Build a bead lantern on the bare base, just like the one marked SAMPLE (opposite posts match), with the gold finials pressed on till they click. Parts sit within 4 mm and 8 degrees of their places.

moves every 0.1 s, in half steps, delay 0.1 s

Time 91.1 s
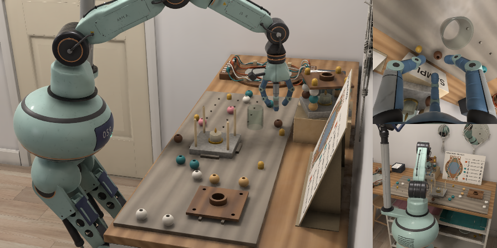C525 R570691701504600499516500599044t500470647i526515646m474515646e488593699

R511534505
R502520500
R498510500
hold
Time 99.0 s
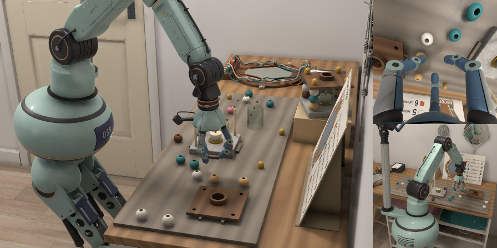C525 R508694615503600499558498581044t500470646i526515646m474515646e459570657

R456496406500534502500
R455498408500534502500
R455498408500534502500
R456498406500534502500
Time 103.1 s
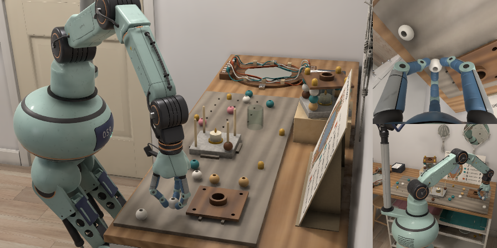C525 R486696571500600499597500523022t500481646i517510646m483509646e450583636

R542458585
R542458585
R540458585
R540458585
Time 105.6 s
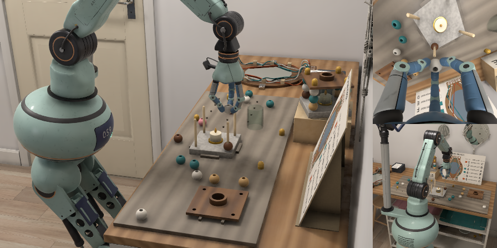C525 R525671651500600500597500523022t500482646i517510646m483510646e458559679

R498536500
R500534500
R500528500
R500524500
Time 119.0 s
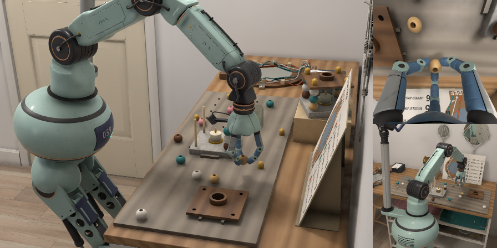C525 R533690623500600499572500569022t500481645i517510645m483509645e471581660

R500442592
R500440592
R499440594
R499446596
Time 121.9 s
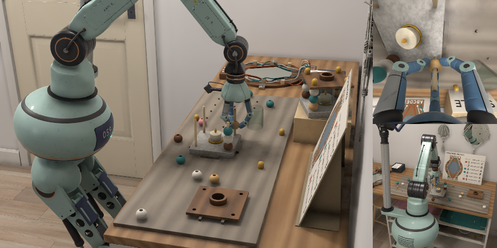C525 R532700676499600500572500569022t500481645i517509645m483510645e473572686

R500522500t500508497i489494495m510495496
R500508500t500503499i496498499m504498499
R500502500t500499500i501500500m499501500
Rt500497500i503501500m497502500
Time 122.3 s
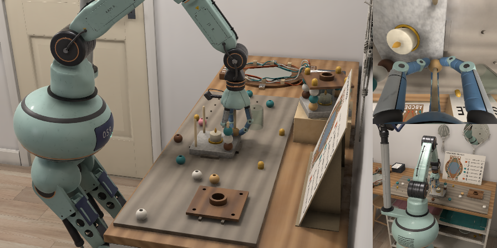C525 R532702676500600500572500569024t500480646i518510646m483510646e475573686

Rt500495500i504502500m496502500
Rt500491500i507505500m493504500
hold
Rm495503501
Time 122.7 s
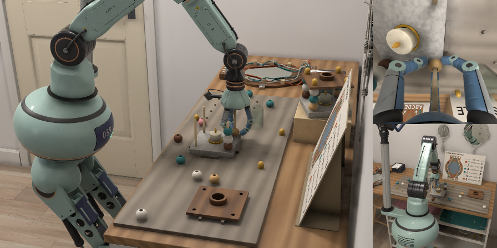C525 R532702676500600500572500569039t500472646i524513646m477513646e475573686

R500498500t500499501
R500484500
R500464500
R500436500
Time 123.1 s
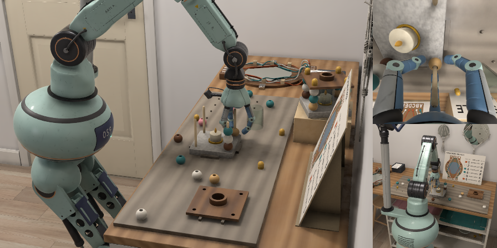C525 R532698676500600500573500569043t500471647i526515646m474515647e473571686

R500414502
R503408505
R508414512t500499500
R519438533
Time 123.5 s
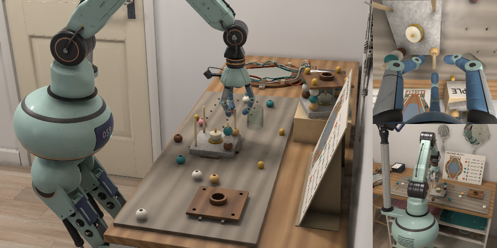C525 R533678677500600500572500569043t500471647i526515646m474515647e464562688

R532468557
R546490578
R552502588
R553510590
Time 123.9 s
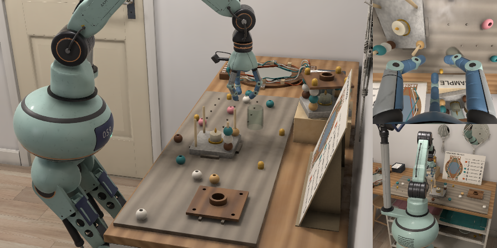C525 R541674693499600500573501569044t500470647i526515646m474515647e468565695

R551518590
R550526589
R551530590
R552530588
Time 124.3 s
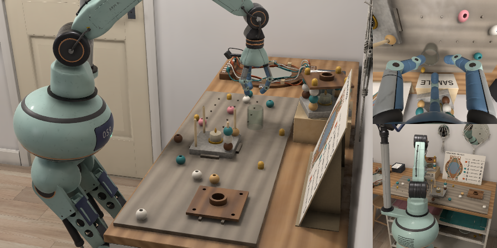C525 R553679713499600500572501569044t500470647i526515646m474515647e477575704

R550530587
R550530587
R550530587
R550532585
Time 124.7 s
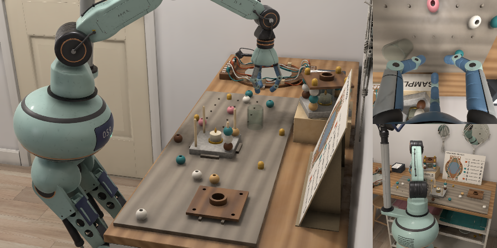C525 R563686733499600500572501569044t500470647i526515646m474515647e485590714

R544534576
R531538554500500498500
R517536526
R508528510
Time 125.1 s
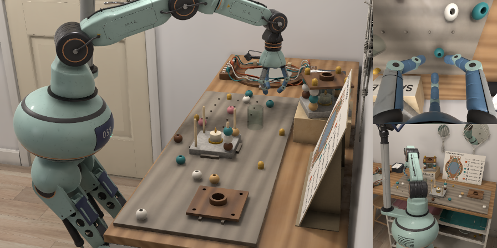C525 R570694745499600500572501569044t500470647i526515646m474515647e490606722

R503520503
R500512500
hold
hold
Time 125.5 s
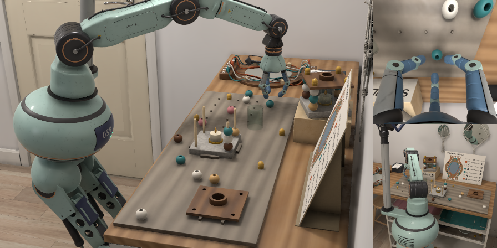C525 R570697745500600500572500569044t500470647i526515646m474515647e491608722

hold
hold
R497512505t500505500i497498501m504498500
R496526509
R496540507i496498501
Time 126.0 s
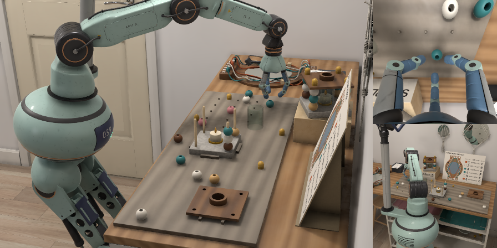C525 R570698746500600500572500569041t500472647i525514647m476514647e491609722

R499546504t500504499i496498499m505497499
R500536502t500505500i495497500m504497500
R500520500t500505500i495497500m504497500
R500508500t500504500i496498500m504498500
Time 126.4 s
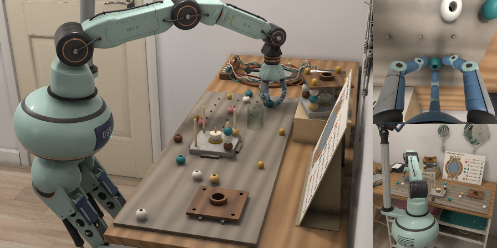C525 R570706747500600500572500569029t500478647i520512647m481511646e492614723

R500502500t500505500i495497500m504498500
Rt500502499i497499499m502499499
Rt500506497i491495496m508495496
Rt500511495i485492492m514492492
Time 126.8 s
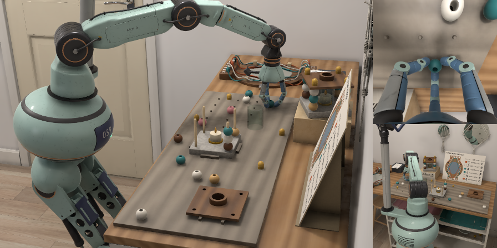C525 R570707747500600500572500569024t500480647i518510647m482510647e492614723

Rt500513494i483490491m517491491
hold
hold
R500488500
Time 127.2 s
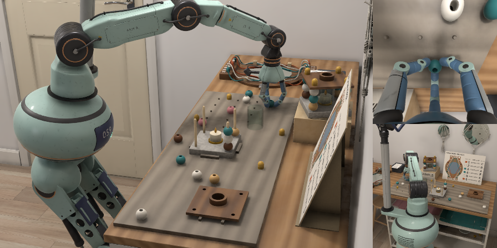C525 R570707747500600500572500569022t500481646i517509646m483510646e492614723

R497474495
R487462477
R475454455
R465448437
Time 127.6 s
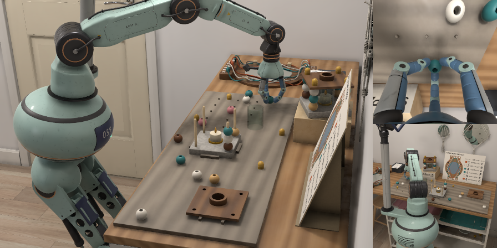C525 R566698740500600500572500569022t500481646i517509646m483510646e490603720

R458446425
R455446418
R455446418
R455446418
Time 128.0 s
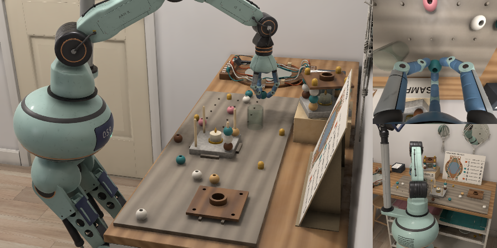C525 R558688724501600500573499569022t500481646i517509646m483510646e482583710

R457448420
R457448418
R455450416
R454456414
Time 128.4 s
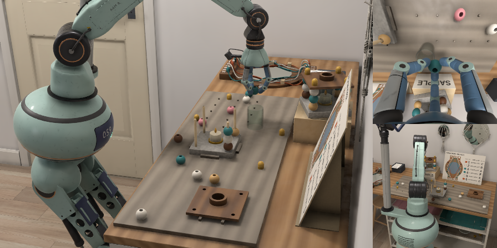C525 R548676706501600500572499569022t500481646i517509646m483510646e473569701

R452464413
R452474411
R450484411
R457494420
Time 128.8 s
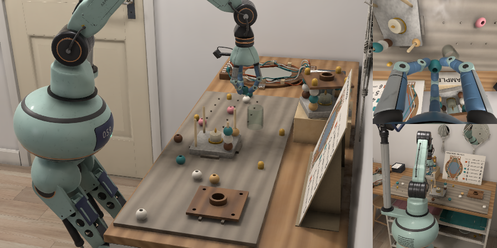C525 R538670687501600500572499569022t500481646i517509646m483510646e464561692

R466498435
R479500458
R488500479
R494500490i484492491m516490491
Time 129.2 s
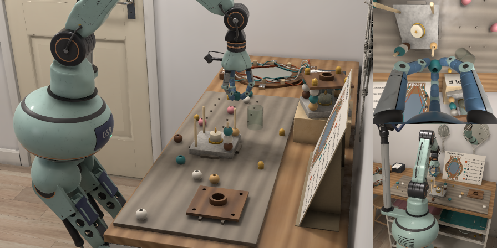C525 R532670676500600500573500569022t500481646i517509646m483510646e461559689

R498500498
hold
hold
hold
R498514500
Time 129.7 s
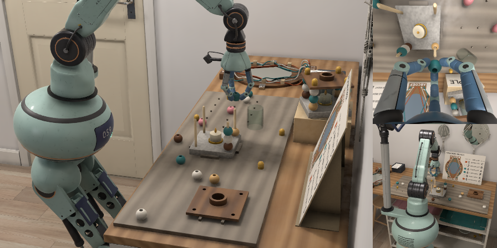C525 R532670676500600500572500569022t500481646i516510646m482509646e460559689

R498528502
R500534502
R500532500
R498526500i485492492m517492491
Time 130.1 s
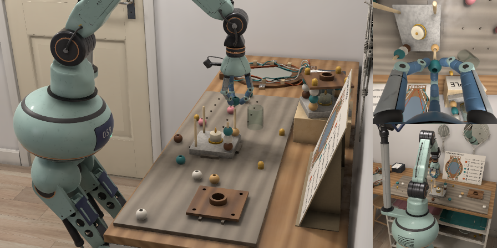C525 R532677676500600500572500569022t500481646i516510646m482509646e463561688

R498524500
R500538500
R502554500
R500560500
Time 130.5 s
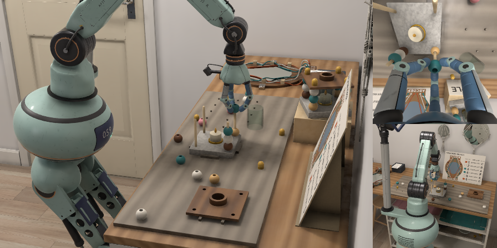C525 R532684676500600500573500569022t500481646i516510646m482509646e467565687

R500556500
R500542500
R500524500t500509496i489494494m513493493
R500510500t500503499i496498498m505498498
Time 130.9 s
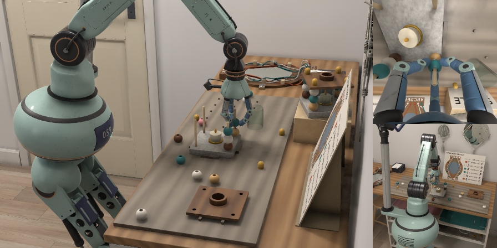C525 R532694676500600500573500569022t500481646i516510646m483509646e471569687

R500504500t500499500i501500500m499501500
Rt500497500i502501500m497501500
Rt500495500i504502500m496502500
Rt500490500i508505500m492505500
